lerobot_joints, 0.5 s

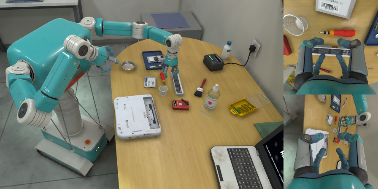R joints 92 53 -29 101 109 -85 71, 451 -81 1080, 14 71 -69, 98 1 21, 50, tips 0 -32 123, 31 0 123, 0 31 123, -31 0 123. L joints 88 45 -54 59 -100 103 -160, 620 276 827, -1 0 -100, -98 18 1, 50, tips 0 32 123, 31 0 123, 0 -31 123, -31 0 123. Torso joints 250. Base. Camera 921 -764 1674, -30 65 -69, 90 44 3
{"right_j1.pos": 92.4, "right_j2.pos": 53.0, "right_j3.pos": -28.5, "right_j4.pos": 101.0, "right_j5.pos": 108.7, "right_j6.pos": -85.3, "right_j7.pos": 71.2, "right_grip.pos": 39, "right_thumb_x.pos": 0.0, "right_thumb_y.pos": -32.0, "right_thumb_z.pos": 123.3, "right_index_x.pos": 31.2, "right_index_y.pos": 0.0, "right_index_z.pos": 122.9, "right_middle_x.pos": 0.0, "right_middle_y.pos": 31.2, "right_middle_z.pos": 122.9, "right_ring_x.pos": -31.2, "right_ring_y.pos": 0.0, "right_ring_z.pos": 122.9, "left_j1.pos": 87.7, "left_j2.pos": 44.8, "left_j3.pos": -54.1, "left_j4.pos": 58.7, "left_j5.pos": -99.6, "left_j6.pos": 103.3, "left_j7.pos": -160.1, "left_grip.pos": 39, "left_thumb_x.pos": 0.0, "left_thumb_y.pos": 31.6, "left_thumb_z.pos": 123.5, "left_index_x.pos": 31.4, "left_index_y.pos": 0.0, "left_index_z.pos": 123.3, "left_middle_x.pos": 0.0, "left_middle_y.pos": -31.4, "left_middle_z.pos": 123.3, "left_ring_x.pos": -31.4, "left_ring_y.pos": 0.0, "left_ring_z.pos": 123.3, "t1.pos": 250.3, "forward.pos": 0.0, "left.pos": 0.0, "turn_left.pos": 0.0}

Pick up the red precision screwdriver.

{"right_j1.pos": 92.6, "right_j2.pos": 53.0, "right_j3.pos": -28.5, "right_j4.pos": 100.9, "right_j5.pos": 108.8, "right_j6.pos": -85.4, "right_j7.pos": 71.3, "right_grip.pos": 39, "right_thumb_x.pos": 0.0, "right_thumb_y.pos": -31.9, "right_thumb_z.pos": 123.4, "right_index_x.pos": 31.3, "right_index_y.pos": 0.0, "right_index_z.pos": 123.5, "right_middle_x.pos": 0.0, "right_middle_y.pos": 31.3, "right_middle_z.pos": 123.5, "right_ring_x.pos": -31.4, "right_ring_y.pos": 0.0, "right_ring_z.pos": 123.5, "left_j1.pos": 83.0, "left_j2.pos": 48.2, "left_j3.pos": -57.3, "left_j4.pos": 69.5, "left_j5.pos": -97.2, "left_j6.pos": 98.4, "left_j7.pos": -154.2, "left_grip.pos": 40, "left_thumb_x.pos": 0.0, "left_thumb_y.pos": 31.4, "left_thumb_z.pos": 123.5, "left_index_x.pos": 31.2, "left_index_y.pos": 0.0, "left_index_z.pos": 123.5, "left_middle_x.pos": 0.0, "left_middle_y.pos": -32.2, "left_middle_z.pos": 123.5, "left_ring_x.pos": -32.2, "left_ring_y.pos": 0.0, "left_ring_z.pos": 123.5, "t1.pos": 249.2, "forward.pos": 0.0, "left.pos": 0.0, "turn_left.pos": 0.0}
